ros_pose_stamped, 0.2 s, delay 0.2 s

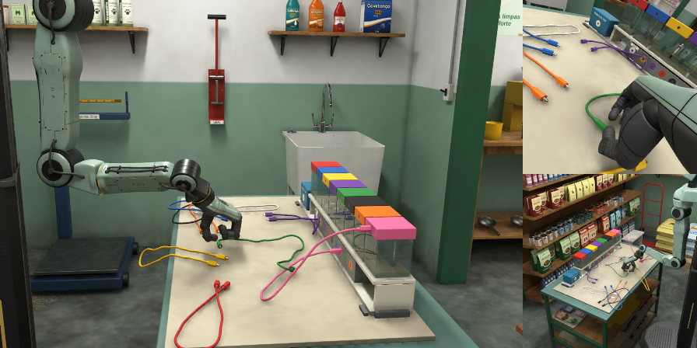R 463 -74 35, -2 16 -99, 99 11 0, 4, tips 23 40 129, 24 73 131, 8 52 89, -13 48 80. Base. Camera 31 -1440 595, 37 90 -24, 93 -37 2
pose: {position: {x: 0.4627, y: -0.0738, z: 0.0352}, orientation: {x: -0.664, y: -0.743, z: -0.055, w: 0.062}}
gripper: {position: 0.0038}
thumb: {thumb_x: 0.0226, thumb_y: 0.0397, thumb_z: 0.1287}
index: {index_x: 0.0242, index_y: 0.0728, index_z: 0.1308}
middle: {middle_x: 0.0077, middle_y: 0.0522, middle_z: 0.0893}
ring: {ring_x: -0.0133, ring_y: 0.0485, ring_z: 0.0798}
base: {forward: 0.0000, left: 0.0000, turn_left: 0.000}

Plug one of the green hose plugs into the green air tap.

pose: {position: {x: 0.4675, y: -0.0395, z: 0.0091}, orientation: {x: -0.648, y: -0.757, z: -0.057, w: 0.065}}
gripper: {position: 0.0033}
thumb: {thumb_x: 0.0225, thumb_y: 0.0393, thumb_z: 0.1290}
index: {index_x: 0.0241, index_y: 0.0730, index_z: 0.1309}
middle: {middle_x: 0.0081, middle_y: 0.0523, middle_z: 0.0895}
ring: {ring_x: -0.0130, ring_y: 0.0483, ring_z: 0.0795}
base: {forward: 0.0001, left: 0.0000, turn_left: 0.000}
